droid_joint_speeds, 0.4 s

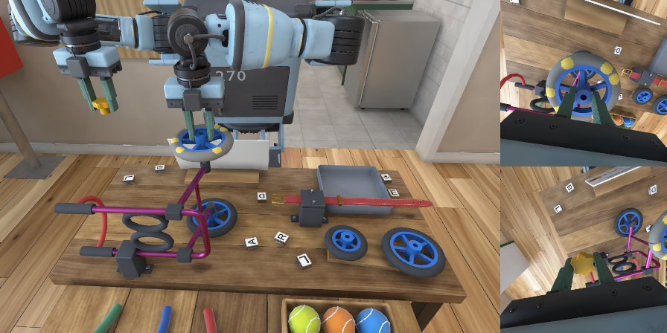R joints 133 63 -88 114 -73 104 -119, 420 -316 1120, 1 0 -100, 14 99 0, 36. L joints 123 -5 -86 73 99 -97 77, 468 -95 1072, 0 1 -100, 2 100 1, 29. Torso joints 443. Base. Camera 1026 21 1407, -80 -1 -61, -1 100 -1

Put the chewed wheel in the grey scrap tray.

[0.00, -0.01, 0.00, 0.00, 0.00, 0.00, 0.00, 0.99, 0.16, 0.35, 0.11, 0.40, 0.18, -0.13, 0.10, 1.00, 0.000, 0.000, 0.000, 0.000]
